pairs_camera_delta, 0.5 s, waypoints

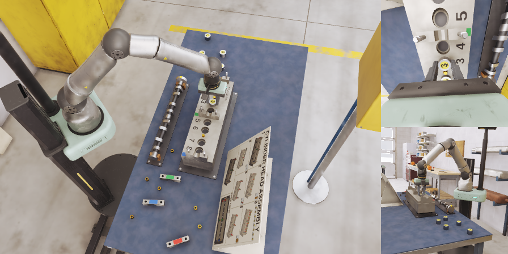R 97 -112 1472, 7 51 86, -96 -19 20, 32. Base. Camera 1347, -7 -50 -86

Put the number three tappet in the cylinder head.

position x=+1 y=+4 z=+8 grip=-10 | base forward=+0 left=+0 turn_left=+0.0
